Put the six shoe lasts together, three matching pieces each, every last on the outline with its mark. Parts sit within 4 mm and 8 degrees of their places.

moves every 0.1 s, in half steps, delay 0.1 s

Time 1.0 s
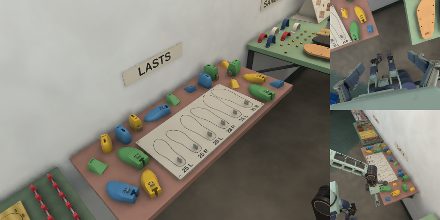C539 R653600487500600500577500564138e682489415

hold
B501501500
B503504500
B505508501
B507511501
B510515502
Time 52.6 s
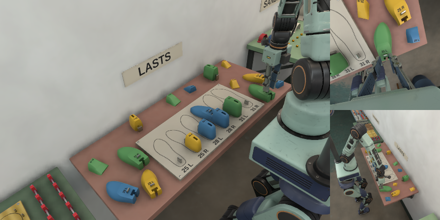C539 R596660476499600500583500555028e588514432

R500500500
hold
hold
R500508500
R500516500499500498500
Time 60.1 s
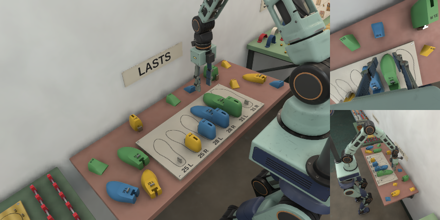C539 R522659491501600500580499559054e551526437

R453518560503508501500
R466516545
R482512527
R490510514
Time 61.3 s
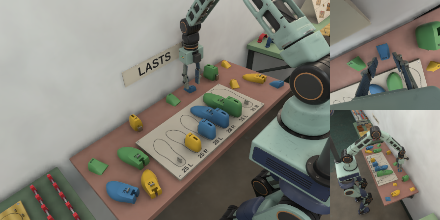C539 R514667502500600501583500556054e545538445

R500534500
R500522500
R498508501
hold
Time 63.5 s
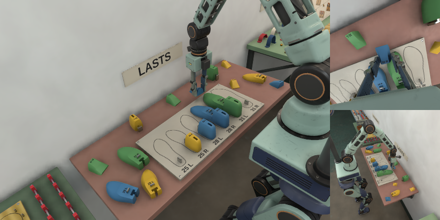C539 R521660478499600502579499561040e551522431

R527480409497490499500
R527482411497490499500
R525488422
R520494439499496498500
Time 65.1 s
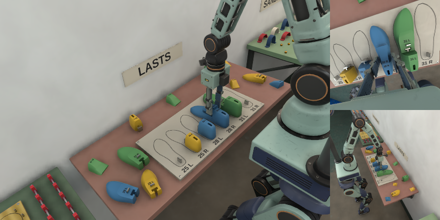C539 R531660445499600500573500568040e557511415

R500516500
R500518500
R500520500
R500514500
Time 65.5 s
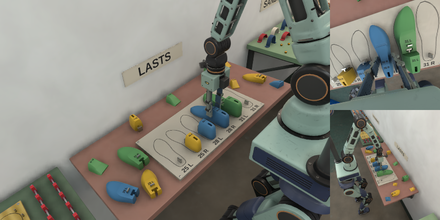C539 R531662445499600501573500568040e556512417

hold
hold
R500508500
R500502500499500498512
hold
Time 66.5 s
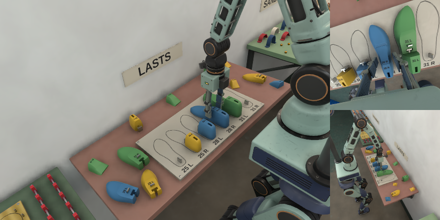C539 R531662445499600501573500568053e556512417

R492472507
R479464520503500501500
R463464535504498505506
R444476553506496506500
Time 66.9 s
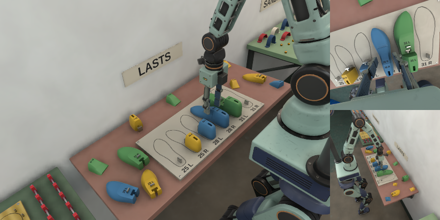C539 R528656448498600502573500568053e558510414

R431492565506496506500
R423506568506494506500
R422514570507494508500
R426518569507494508500
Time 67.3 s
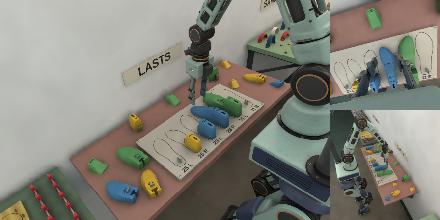C539 R512655463494600506570500571059e552516421

R426520569506494506500
R426522569506494504500
R432522563503494503500
R445518550
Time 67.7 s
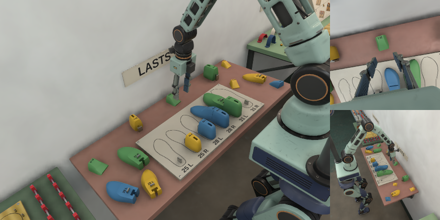C539 R498658476490599509567500574059e545523428

R460516537503498501500
R475512521503498501500
R487510513
hold
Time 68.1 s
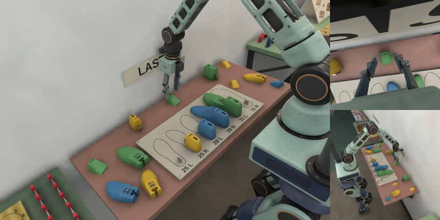C539 R488662485490599510566500576059e539532433

hold
hold
hold
R498518501
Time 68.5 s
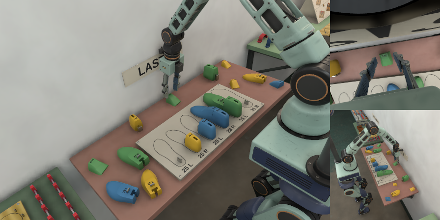C539 R488663485489599510566500576059e539532433

R497536499
R499542498
R500536500
R501524502
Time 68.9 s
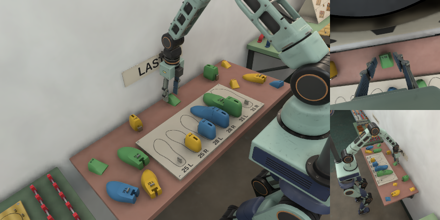C539 R488669485489599510566500576059e537535435

hold
R500502500
R499500498500500500472
hold
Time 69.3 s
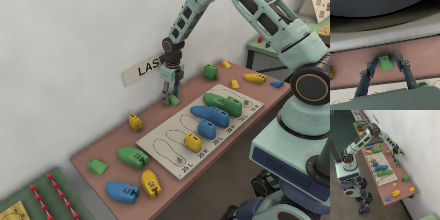C539 R488672485489599510566500576059e536537436

hold
hold
hold
hold
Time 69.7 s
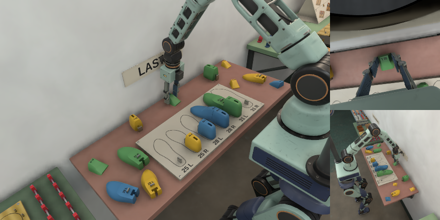C539 R488672485489599510566500576046e536537436

hold
hold
R506494498
R515488495500504500500
R530482490500518500500
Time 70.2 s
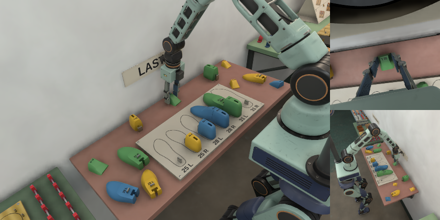C539 R489671485489599510566500575046e536537436

R541480484500532500500
R543480484499550498500
R543482484497566499500
R540486482497574499500
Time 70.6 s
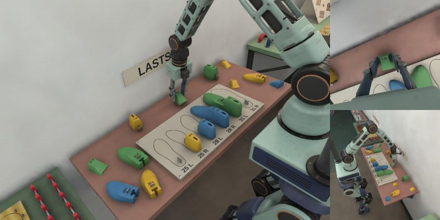C539 R498667481493599513589500545046e537529428

R537488485499574498500
R535488486501574497500
R535488486501574497500
R535488486500572500500
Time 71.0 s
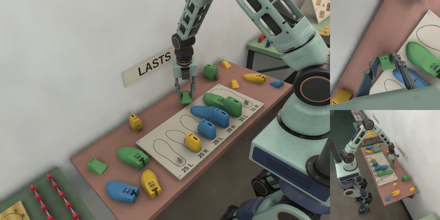C539 R506664478500599514600500497046e533527421

R536488488500574500500
R537488485499574498500
R535490484499574498500
R535490486500576500500
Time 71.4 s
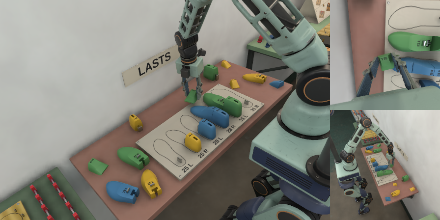C539 R514661475509599511578500438046e529527412

R535488486500574500500
R537488485499574498500
R537488485499574498500
R534490487500572500500
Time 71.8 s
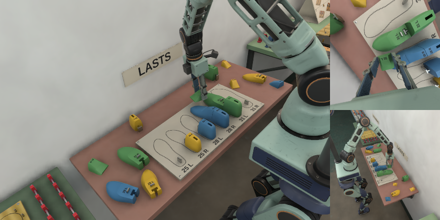C539 R522659472513599505532500405046e527527408

R535490486500574500500
R535488484499574498500
R535488484499574498500
R537490485499574498500
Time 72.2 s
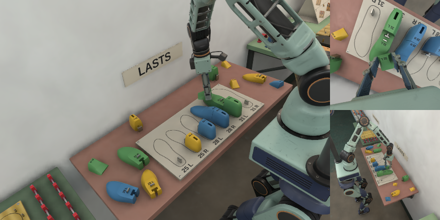C539 R530656468514599497476500403046e526527406

R539492485500572500500
R539492485502562499500
R540492482499550498500
R535498484499532498500
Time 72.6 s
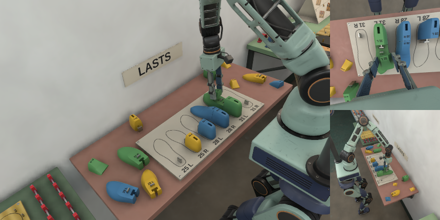C539 R539654465510599491433500425046e527527406

R528504491500516500500
R517506494500506500500
R509506497
R504506499
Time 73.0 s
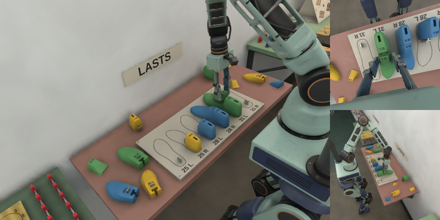C539 R543655463510599490428500431046e528526406

hold
hold
hold
R503504497500502500500
R506508494500504500500
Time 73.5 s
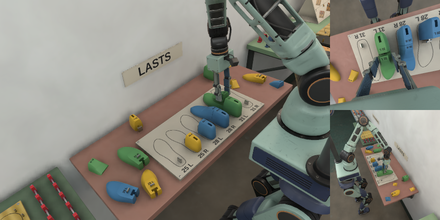C539 R544656463510599490428500431046e527526407

R506512494
R502514499
R500516500
R500516500
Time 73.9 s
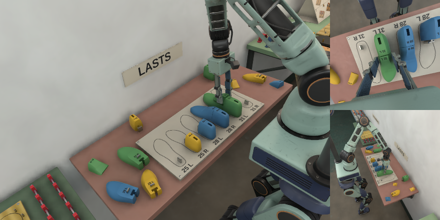C539 R544659462510599490427500432046e527528408

R500516500
R500518500
R500514500
hold
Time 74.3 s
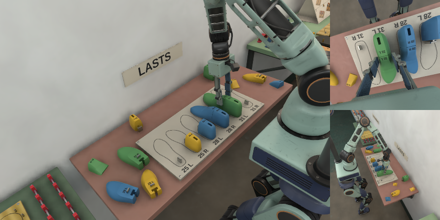C539 R544661462509599490427500432046e526528409

hold
R500506500
R500502500500500500512
R500500500
hold
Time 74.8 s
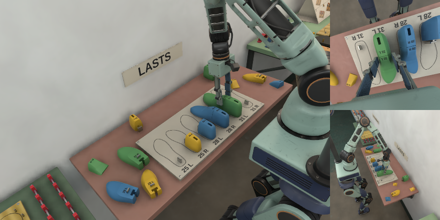C539 R544661462509599490427500432047e526528409

hold
hold
hold
R499486503
R500470506
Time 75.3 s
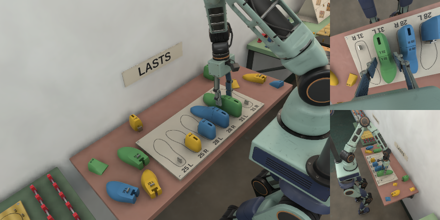C539 R544660462509599490427500432058e527527408

R499454522503500503500
R496446539506500506504
R497450566512500511500
R497464585515498514500
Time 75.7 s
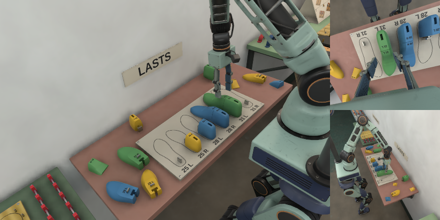C539 R544651467507599493427500432058e531523406

R494480597518498515500
R492492604518498517500
R492500604519496519500
R493504606519496519500
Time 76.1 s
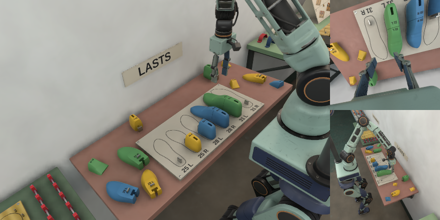C539 R542646490494600507428500430062e537523418

R496506602515498514500
R494510601511498509500
R493514599508498506500
R496518594
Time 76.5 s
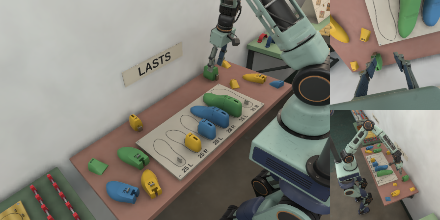C539 R541647513485598515430500429062e540531432

R497522573
R497524547
R497522524
R499516511
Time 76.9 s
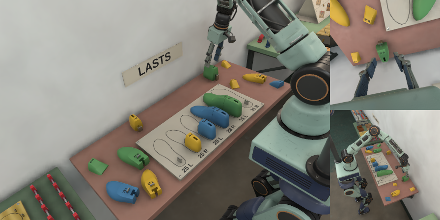C539 R541651526484597516430500429062e539538441

R499508504
R498502501500498500500
hold
hold
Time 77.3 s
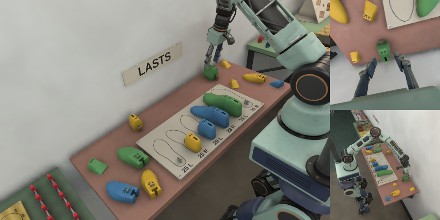C539 R541653528484597516430501428062e539540442

R498516501
R496532501
R496546501e492528515
R501552502e493530517
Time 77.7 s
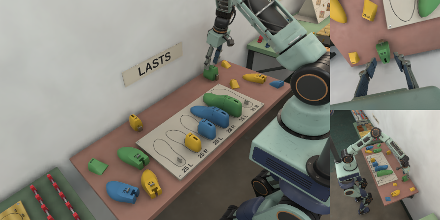C539 R540658528484597516430500428062e538543444

R501546502e497526516
R500534500e500518513
R500518500500498500500e500510506
R500508500
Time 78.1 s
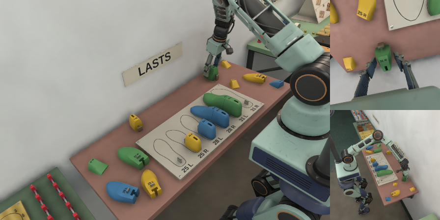C539 R540667528484597516431500428062e538548447

hold
hold
R500498500500500500472
hold
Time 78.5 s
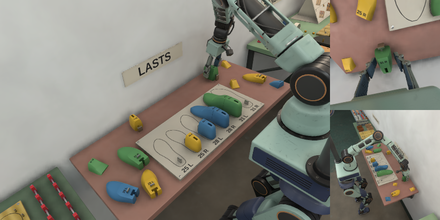C539 R540668528484597516431500428062e538548447

hold
hold
hold
hold
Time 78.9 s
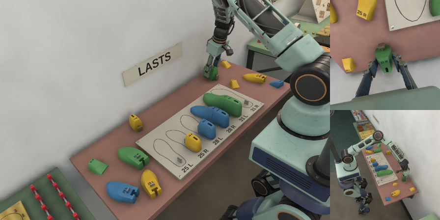C539 R540667528484597516431500428048e538548447

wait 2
R501492497
R504484492
R511474475500490500500
R518470460500476500500
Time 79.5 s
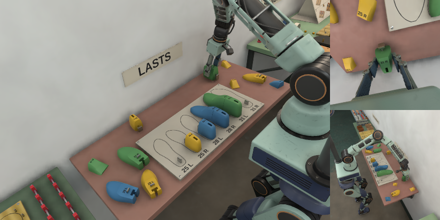C539 R541665527484597516432500427048e539545445

R522472453500456500500
R521480451498440501500
R520488453498432501500
R519490456500426500500
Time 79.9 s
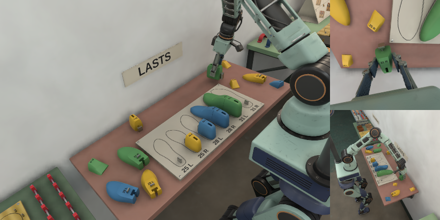C539 R545660517479597509463501407048e547536444

R516492461500426500500
R517494463500428500500
R518494460498428501500
R518492460497428499500e511494501
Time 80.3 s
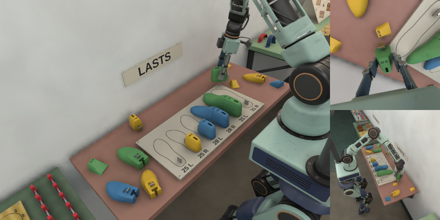C539 R549659508478597497518501402048e553533445

R518492460500426500500e506492498
R516494461500428500500e509490497
R518494460500428500500
R519494462500428500500
